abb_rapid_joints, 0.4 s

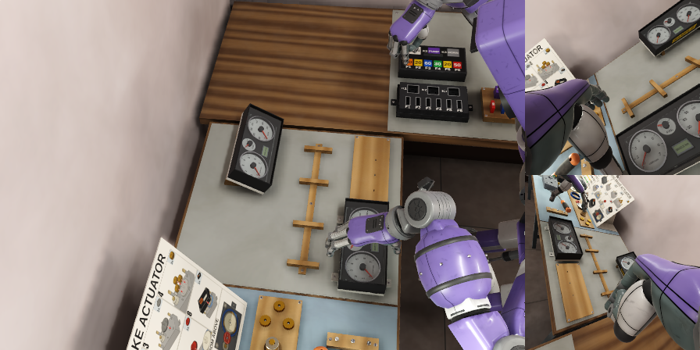R joints 106 70 -22 122 -72 97 -172, 402 -240 1022, 0 1 -100, 68 74 0, 0, tips 21 45 81, 17 48 125, 6 43 74, -10 40 66. L joints 127 75 -71 139 72 -86 65, 448 227 909, 0 -3 -100, -100 -3 0, 96, tips 15 21 118, 21 -115 118, 4 -116 120, -13 -115 116. Torso joints 255. Camera 472 863 1996, 17 -58 -80, -98 -20 -6
T_ROB_R: MoveAbsJ [106.2,70.2,-21.8,122.2,-71.6,97.2,-172.3], vmax, fine, tool0;
T_ROB_R: g_MoveTo 0.0;
T_ROB_R: Set_thumb [21.1,44.5,80.7];
T_ROB_R: Set_index [17.3,48.0,124.6];
T_ROB_R: Set_middle [5.8,43.4,73.9];
T_ROB_R: Set_ring [-9.9,40.2,66.0];
T_ROB_L: MoveAbsJ [127.1,75.2,-70.7,139.1,72.0,-85.9,65.4], vmax, fine, tool0;
T_ROB_L: g_MoveTo 96.0;
T_ROB_L: Set_thumb [14.7,20.9,117.7];
T_ROB_L: Set_index [21.2,-114.6,118.5];
T_ROB_L: Set_middle [3.6,-115.7,119.7];
T_ROB_L: Set_ring [-12.7,-115.4,116.1];
Set_torso [255.2];

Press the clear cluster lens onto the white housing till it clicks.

T_ROB_R: MoveAbsJ [106.3,70.2,-21.8,122.3,-71.7,97.3,-172.2], vmax, fine, tool0;
T_ROB_R: Set_thumb [21.7,45.2,80.8];
T_ROB_R: Set_index [17.2,48.4,124.7];
T_ROB_R: Set_ring [-9.9,40.2,65.9];
T_ROB_L: MoveAbsJ [127.8,78.4,-69.0,137.2,75.0,-85.3,60.4], vmax, fine, tool0;
T_ROB_L: Set_thumb [14.7,21.1,117.7];
T_ROB_L: Set_index [21.2,-114.2,118.3];
T_ROB_L: Set_middle [3.7,-116.1,119.4];
T_ROB_L: Set_ring [-12.7,-116.0,116.0];
